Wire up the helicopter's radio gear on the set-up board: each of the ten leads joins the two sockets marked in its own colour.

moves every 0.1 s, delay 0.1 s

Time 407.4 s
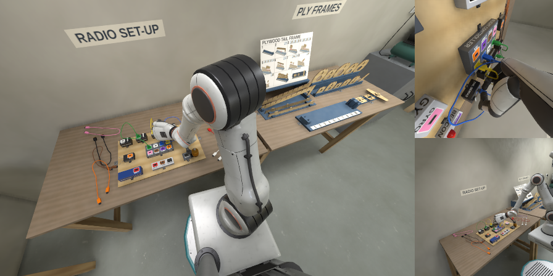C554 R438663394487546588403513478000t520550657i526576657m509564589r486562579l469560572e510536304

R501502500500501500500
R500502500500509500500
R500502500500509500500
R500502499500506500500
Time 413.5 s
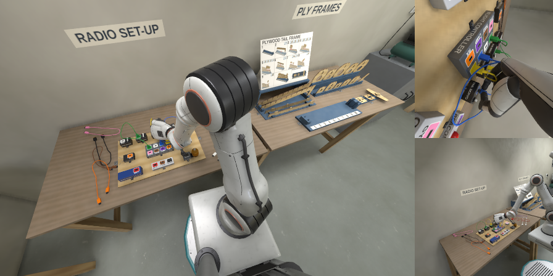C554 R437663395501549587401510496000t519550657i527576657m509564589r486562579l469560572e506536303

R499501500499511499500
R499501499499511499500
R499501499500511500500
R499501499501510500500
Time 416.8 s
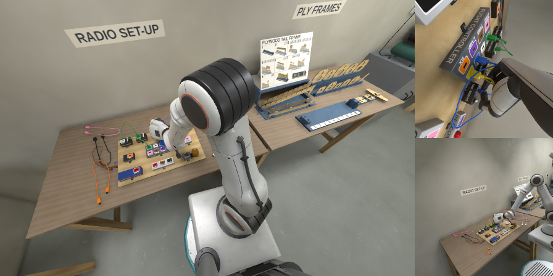C554 R437663394506551586400509502000t519550657i527576657m509565588r486561579l468560572e505536302

R502501500500497500500
hold
R501501501500501500500
R501501501500501501500
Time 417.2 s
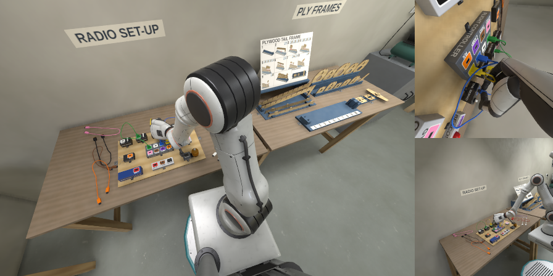C554 R437664394501552586400509497000t519550657i527576657m509565588r486561579l468560572e506536302

R501501501500499501500
R501501501501499501500
R501501501501501501500
R501502501501502500500
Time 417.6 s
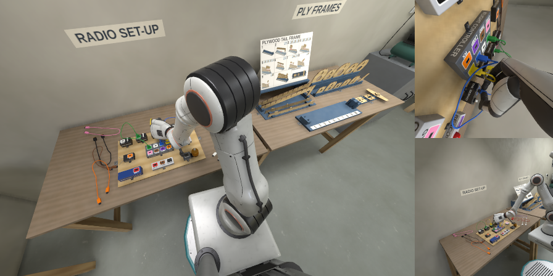C554 R437663395501551586400507497000t519550657i527576657m509565588r486561579l468560572e506536303

R501502501501501500500
R501502501501500501500
hold
hold
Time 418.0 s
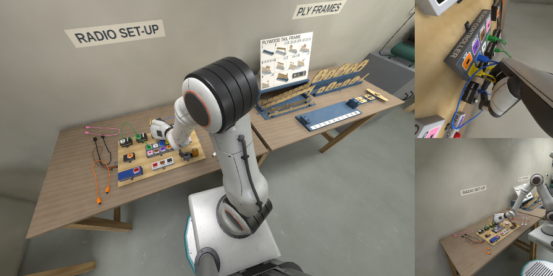C554 R437664395501550586400507498000t519550657i527576657m509565588r486561579l468560572e506537303

R502501501500494500500
R503500500500489500500
R504500500500487500500
R504500500500486500500
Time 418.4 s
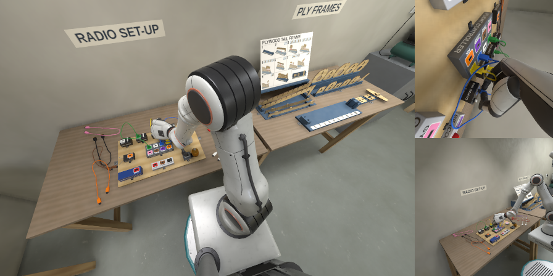C554 R437663395492550586401507487000t519550658i527576657m509565588r486561579l468560572e509536305

R504501500500487500500
R503501500500489501500
R502501500499491501500
R502501501499494500500
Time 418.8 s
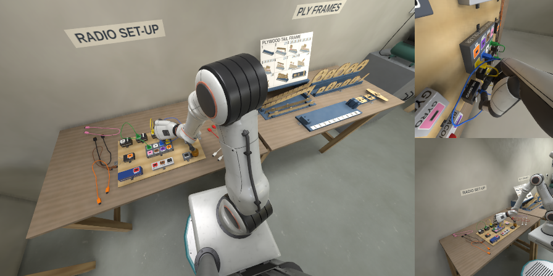C554 R437663394477550583405507469000t519550657i527576657m509565588r486561579l468560572e511537308

R502501501500499500500
R501501500500503500500
R501501500500504500500
R501502500
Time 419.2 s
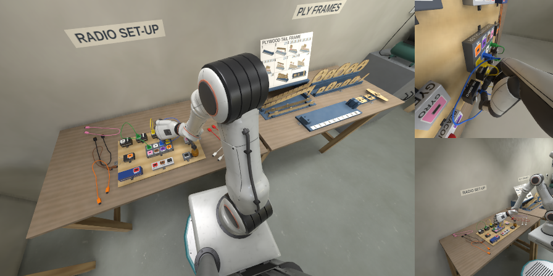C554 R437663395476550583405507469000t519550658i527576657m509565588r486561579l468560572e511537308

R501502500500501500500
hold
hold
R501499500
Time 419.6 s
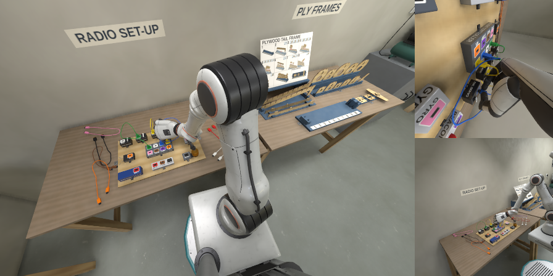C554 R437663395477550583405507470000t519550657i527576657m509565588r486561579l468560572e511537307

R501495500
R501488500t509528484i504479487
R501481499t508523487i503483490m500500499r500501499
R502478499t507519490i502487493m500501498r500501498l500501499
